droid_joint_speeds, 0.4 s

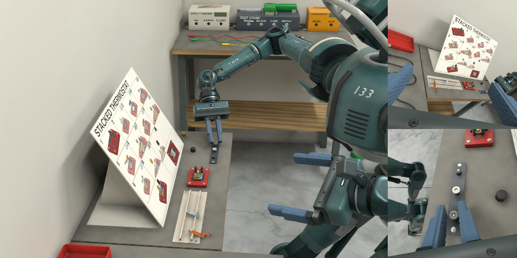R joints 95 92 -113 106 -45 62 -89, 356 -331 27, 9 74 -67, 99 -12 0, 18. L joints 22 36 32 122 -83 91 2, 414 292 269, 60 -77 -23, -67 -64 37, 110. Torso joints 292. Base. Camera 757 943 754, -22 -86 -46, -96 26 -2

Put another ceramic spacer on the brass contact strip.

[0.01, 0.01, 0.01, 0.01, 0.00, 0.02, 0.02, 0.91, 0.00, 0.00, 0.00, 0.00, 0.00, 0.00, 0.00, 0.00, 0.000, 0.000, 0.000, 0.000]
